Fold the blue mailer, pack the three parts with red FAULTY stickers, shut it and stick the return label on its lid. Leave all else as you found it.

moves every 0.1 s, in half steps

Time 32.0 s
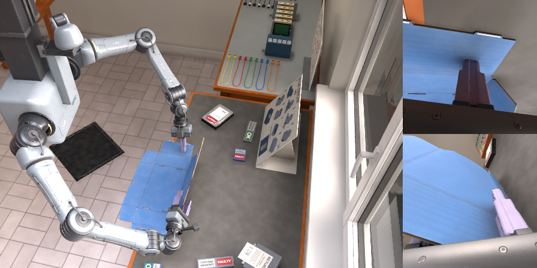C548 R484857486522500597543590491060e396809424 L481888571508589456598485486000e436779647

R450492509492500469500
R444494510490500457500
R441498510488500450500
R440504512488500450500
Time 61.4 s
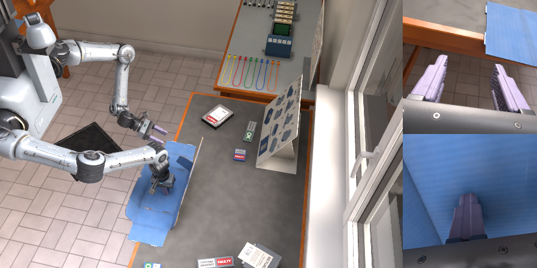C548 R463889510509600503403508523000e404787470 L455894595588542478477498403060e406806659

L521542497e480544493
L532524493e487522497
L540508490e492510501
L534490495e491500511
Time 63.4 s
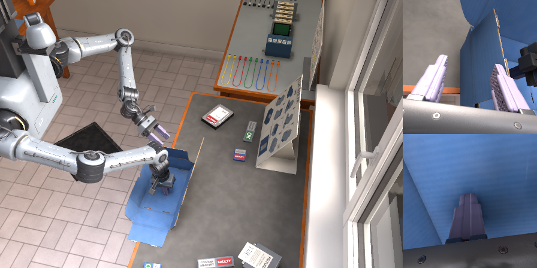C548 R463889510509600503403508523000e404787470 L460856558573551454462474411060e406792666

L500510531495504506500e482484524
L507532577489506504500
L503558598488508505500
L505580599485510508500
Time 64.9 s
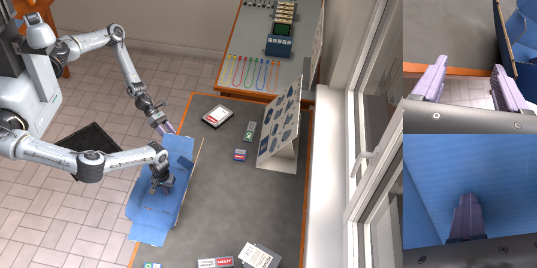C548 R463889511509600503403508523000e404787470 L464877586562549439457456421060e393792678

hold
hold
R490490505 L490456512500498503500
R490464502 L484414518501494508460
R494448495505500497500 L489420498500486521460e483450523
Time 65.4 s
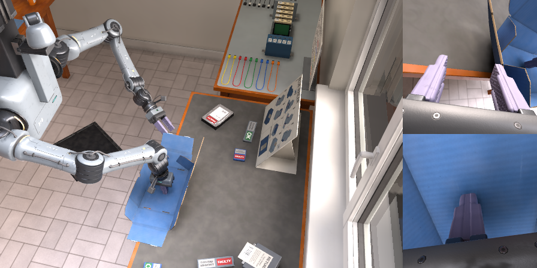C548 R462886511508600503403507523000e404785468 L462868588562551440460455420060e389787682

R495450478510500495500 L499444462500476534460
R491462452516500493500 L502460436499468544500
R484474439523500491500 L499470431499464550500
R475484434528500489500 L498474432499464550460
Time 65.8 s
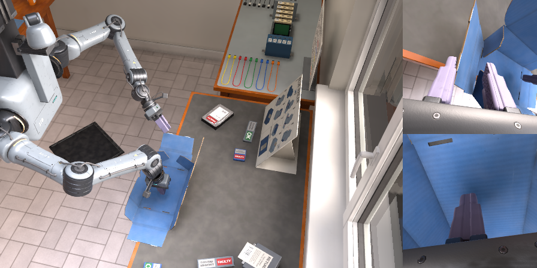C548 R460877503514598515403510524000e397781449 L462858577556568452493446416030e398781677

R475486431530500486500e419504386 L501474432499462550469
R476484427531500485500e410502393 L503480432501458548500
R479484424530500484500e408504408 L504486427503456545500
R482488426529500485500 L506494426503454542500
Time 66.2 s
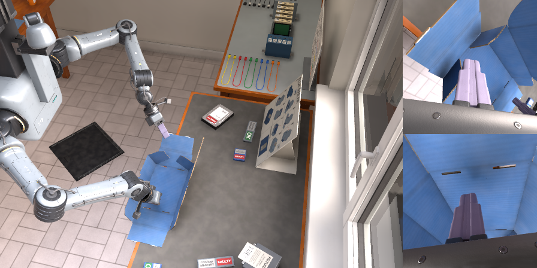C548 R454874487524590536405515527000e378782426 L463853562541585467537451421000e417775656

R490492428530500484500 L507500424504452541500e564484370
R506496431530502481500 L511508423506450539500e552488366
R517500431528502479500 L515514421507450535500
R530504431525502477500 L515518421507448532500
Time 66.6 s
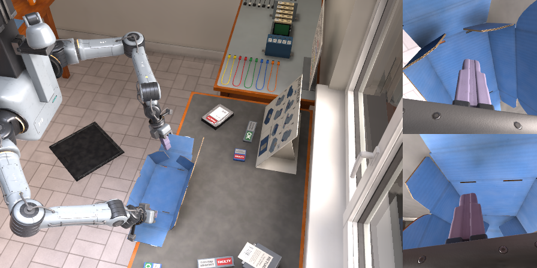C548 R455872471536576554408522531000e364785417 L465855545524595482575470441000e428773627

R542508433524502476500 L512524421507448532500e510502356
R551510438524502476500 L510532424506452529500e498490356
R555512442521504479500 L510540427507460522500e485490355
R563514454513504485500 L504562437505474512500e475512381
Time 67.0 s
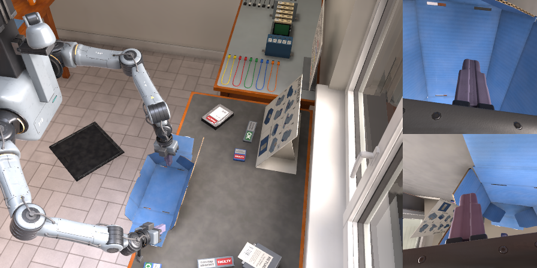C548 R466874457549558565413532537000e363793419 L467862528507599492595491471000e427773595

R567518468508502491500 L496584449502490504500
R564518489 L495592472500498500500
R552522507 L498590487
R534520524 L500576497498500499500
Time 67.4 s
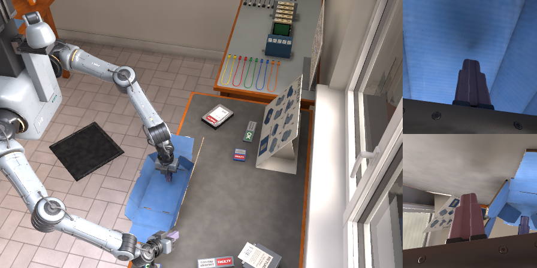C548 R479878453551554567414534539000e376800430 L466880521505600494597494476000e422783580

R518522534 L500562500
R511522539 L502546501
R510520538 L500530500
R506512524 L500518500
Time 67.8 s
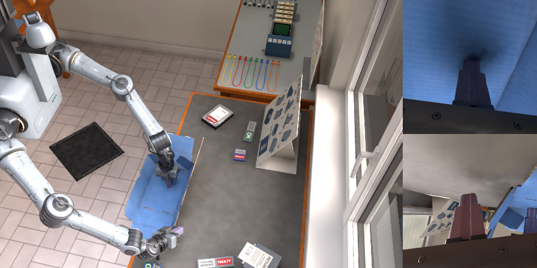C548 R482883462552554567414534539000e379803435 L466889521505600493597493476000e419789577

R502504507
hold
hold
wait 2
R500498497
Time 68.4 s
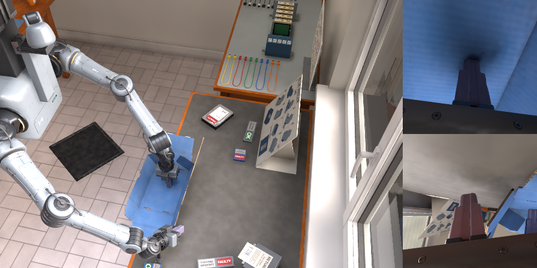C548 R482883463552554566414534539000e379803436 L466889521505600494597494476000e419790576

hold
R498498499
hold
R498500499
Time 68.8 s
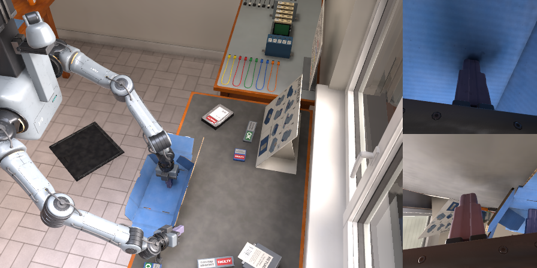C548 R482883462552554566414534539000e379803435 L466889521505600494597494476000e419790576

hold
R485500503
R458500512
R439502516497498503500
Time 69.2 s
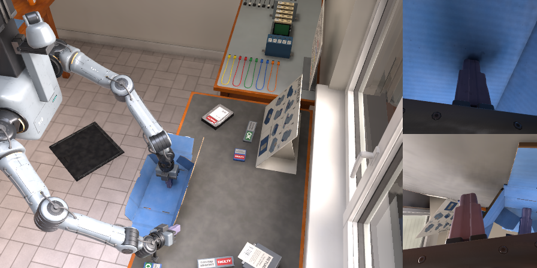C548 R476883464552554566414534539000e375802431 L466889521505600494597494476000e419790576

R436502519493498508500
R442502527492498512500
R450502534493496515500
R460498540491496516500
